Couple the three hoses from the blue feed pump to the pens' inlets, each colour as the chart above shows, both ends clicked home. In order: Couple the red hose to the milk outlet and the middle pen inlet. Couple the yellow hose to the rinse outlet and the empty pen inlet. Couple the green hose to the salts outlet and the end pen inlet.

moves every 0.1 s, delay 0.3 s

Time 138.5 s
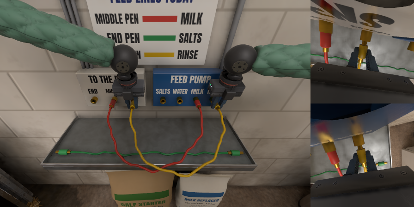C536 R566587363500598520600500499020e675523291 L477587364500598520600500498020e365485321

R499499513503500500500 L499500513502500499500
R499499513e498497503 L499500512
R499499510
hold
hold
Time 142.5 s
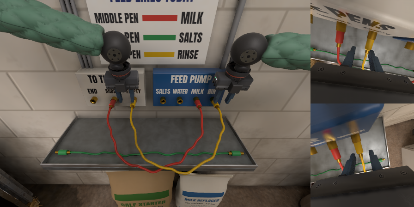C536 R568578359501598521600500492036e677521285 L471577360499598521600500504036e357482311

R512506482500527500500e503502494 L457509483500472500500e476512478
R511509482500526500500e503503496 L458511483500473501500e477515479
R510513482501526500500e503505497 L458515483500473501500e477518480
R510515482501527500500e503506498 L458518483500473500500e477521480
R509518482500527501500e503507499 L458521482499473500500e476524480
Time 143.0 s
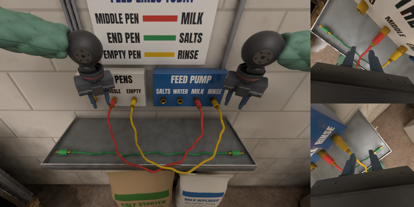C536 R576578350510598519584502446036e681520279 L448577352490598518586499551036e342487295

R508521483500527501500e503508500 L459523483500473501500e477527482
R508526483500527500500e502510501 L460527483500472501500e477532483
R508530484501527500500e502511502 L461531483500472501500
R507536484501527501500e502515503 L463536485500473500500
R505540485500525501500e501515506 L467539486500476500500
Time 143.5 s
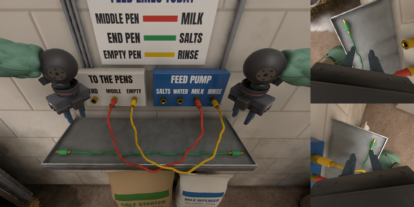C536 R581587341517598513547503412036e683524276 L425588343483598511550500587036e327500281

R503539489500518500500 L476538489500482501500
R502536493500511500500 L485534492500489501500
R502529496 L492527495
R502520498 L497518497
R501509499 L500507498
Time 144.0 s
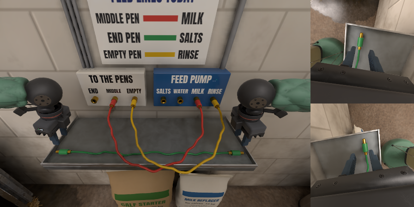C536 R584607333521598505503504400036e685531277 L407608336480598501506500600036e315522271

L500501499
hold
R500498499
hold
hold
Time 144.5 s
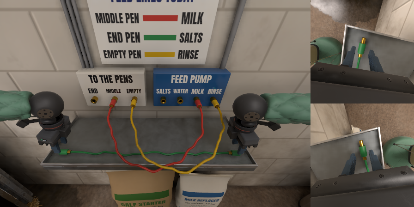C536 R585617332521598504499504400036e685536279 L405617334479598500502500600036e314525271

R501499499 L502498498
R502499498
hold
L501498499
hold
hold
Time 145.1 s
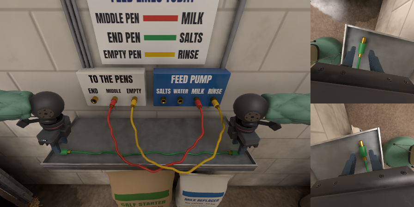C536 R585617332521598504499504400036e685536278 L405617334479598500502500600036e314525271

R501507500e498500505 L499507499
R501516500501501500500e498503507 L499516500
R500519499e497506509 L500519500500499500500
R500517499e498506508 L501516499
R501513499 L500511498
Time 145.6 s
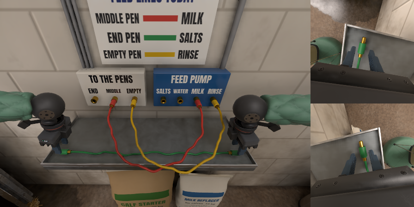C536 R585619332521598504499504400036e685536278 L405620335479598500502500600036e314525272

R501507499 L500507499
R500502498
hold
hold
hold
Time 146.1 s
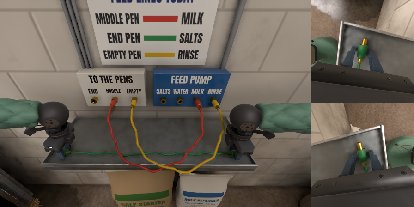C536 R585627332521598504498505400036e684539280 L405627335479598500501500600036e316525276

hold
R501499499500500500464 L500499499500500500464
hold
R500499499
hold
hold
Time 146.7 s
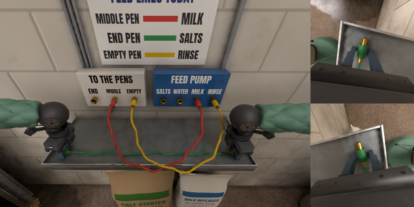C536 R585627332521598504498505400036e685539281 L405627335479598500501500600036e316525276

hold
R500493499 L500493499
R501483499 L500483499e500498497
R501470499 L501472499e500495494
R500458500 L502462500e501491494
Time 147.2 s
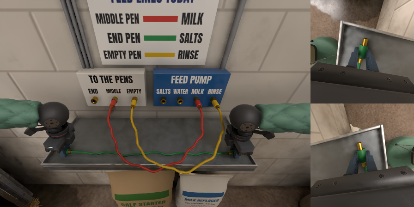C536 R585627332521598504498505400020e684539281 L405627335479598500501500600020e316525276

R498448501500495500500 L504454502500505500500e502486494
R497442503499487500500 L506452504500513500500e504481495
R494442504499480499500 L508456507500520501500e506479500
R489447506499476499500 L510462509500524501500e507480504
R484457508499473499500 L512471510500526500500
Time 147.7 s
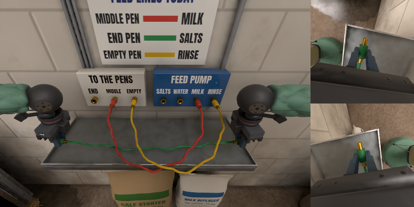C536 R585606333520598505504505400020e685533276 L406609336480598501507500600020e314523270

R480465509499472500500 L512477511500528500500
R476473509500472500500e487482516 L513483511500528500500
R472480509500472500500e485482520 L513487511500528499500
R467484510499472500500e481483527 L514489511500528500500
R463489511499472500500e479486531 L514491511500528500500
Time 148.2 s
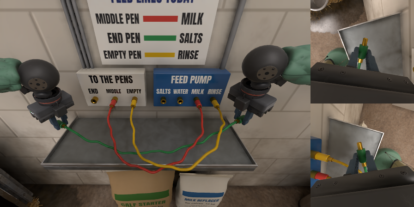C536 R576582337517598513550503413020e682522277 L412592341482598511553500585020e317514270

R458494513499473500500e476487536 L515493512500528500500
R452498514499472500500e469489543 L517495512500528499500
R448502515500473500500e465491546 L517496512500527499500
R444507515500475500500e460493549 L516498512500525500500
R441511515500477500500e455496551 L517498512500523500500
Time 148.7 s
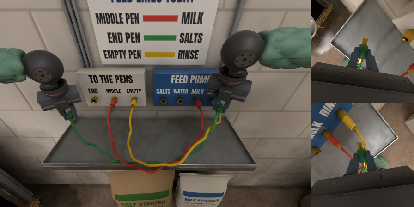C536 R556576344510598519587501451020e671512292 L420588348490598518589501546020e320510273

R441514515499480501500e453500549 L517498511500520500500
R449514513500486501500e457503542 L514499509501515499500
R457513510500491501500e460504536 L512498508501510499500
R467510507500496501500 L509498505500504500500
R476508506 L507498503
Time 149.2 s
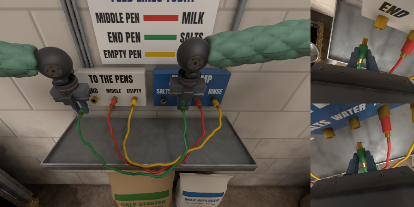C536 R525582353502598520600500493020e649507317 L429587355498598520600501505020e324505280

R486504503 L505498501
hold
R500499499
hold
hold
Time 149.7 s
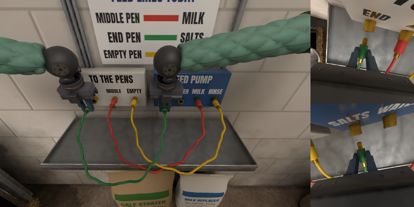C536 R511587357500598521600500498020e633508330 L433587357500598521600500499020e328502284

hold
hold
hold
hold
R501498503500499500500 L502499502500501500500
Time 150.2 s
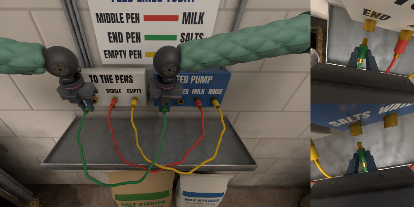C536 R511587357500598521600500498020e633508330 L433587358500598521600500499020e328503284

R501499507 L502499506
R502499508 L502499508
R502499507 L501498508
R501498506 L501498506
R500498505 L501498505
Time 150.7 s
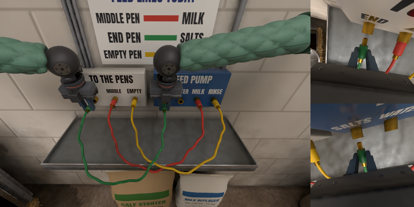C536 R511587359500598521600500499020e633508331 L433588360500598521600500498020e328502285

R500498506 L501498506
R501499507 L501498507
R501499510501500500500 L501499509501500500500
R501499513502500500500e498500502 L501499512502500500500
R501499513 L501499511
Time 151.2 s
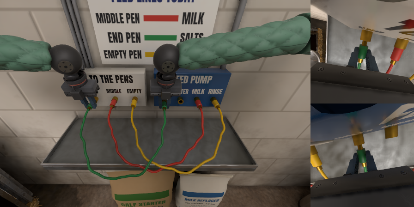C536 R511587363500598520600500499020e633509332 L433588363500598520600500498020e330501287

R501499512503500501500 L501499512502500500500
R501499514 L501499513
R501499514 L501499512
hold
hold
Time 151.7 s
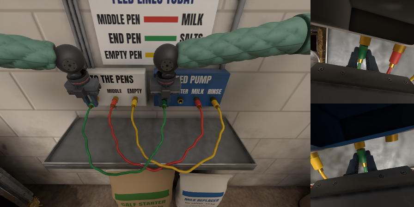C536 R511587367500598520600500499020e632510334 L433588368500598521600500498020e332500292

hold
R501499505502500500500 L500499505502500500500e498505501
R501499501501500500500 L500499501
R501499499 L500499498501500500500
R501499497 L501499497
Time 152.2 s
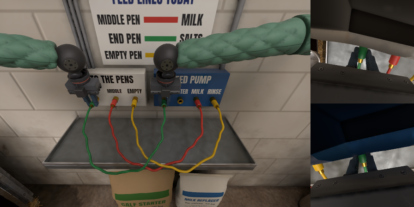C536 R511587368500598520600500499020e632511335 L433588369500598520600500498020e332500293

hold
hold
hold
hold
hold
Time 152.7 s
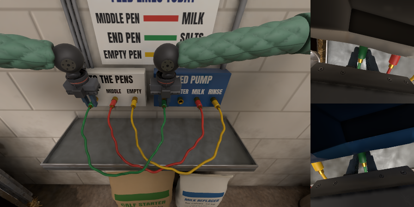C536 R511587365500598521600500499020e633509332 L433588366500598520600500499020e331500289

hold
R501498498 L501498498
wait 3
R501498498500500500540 L501498497500500500540
R501499497500500500540 L501499497500500500540
R501499497500500500540 L500499497500500500540
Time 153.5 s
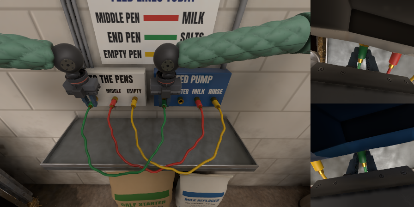C536 R511587365500598521600500499020e633509331 L433587365500598520600500498020e331500288

R501499497499500500540 L500499497500500500533
R501499499500500500520
hold
hold
hold
R501498499 L501498500
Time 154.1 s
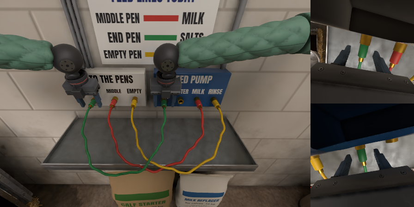C536 R511587365500598521600500499062e633509332 L433588365500598520600500498062e330501288

hold
R501495498 L501495498
R501486495 L501486494
R501475490 L500475489
R502466482 L499466483
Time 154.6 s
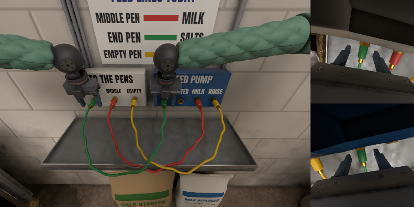C536 R511587365500598521600500499062e633509331 L433588366500598520600500498062e331501288

R504462474e506483487 L498461474e492500481
R507464463e509481483 L495463462e486508474
R509470457e510485483 L493471457e483512473
R509479458e510489486 L493480458e484516475
R507489465e507494490 L494488465e487516482
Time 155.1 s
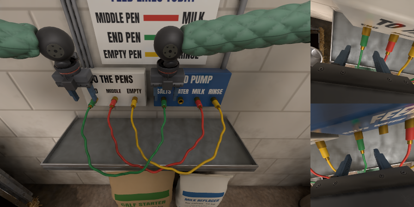C536 R511573358500598521600500499062e635502326 L432574358500598521600500498062e327499279

R506495473499500500500e505497494 L495493474
R505496482e503498497 L497496483
R503497491 L500498491
L501498497
hold
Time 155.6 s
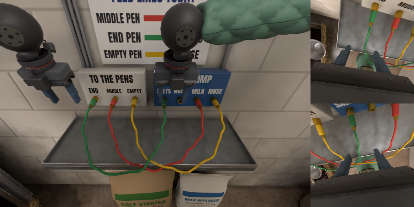C536 R515564339500598521600500500062e640495319 L428564339500598521600500498062e319508266

hold
hold
hold
hold
hold
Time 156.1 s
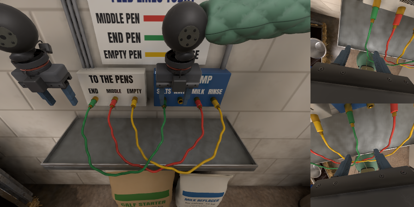C536 R516563336500598521600500500062e640495318 L428564337500598520600500498062e318510265

hold
hold
hold
hold
hold
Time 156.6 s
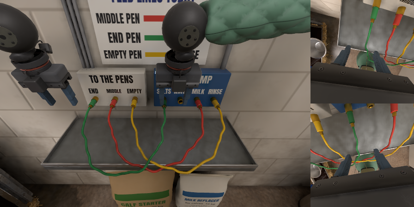C536 R516563336500598521600500500062e640495318 L428564337500598520600500498062e318510265

done
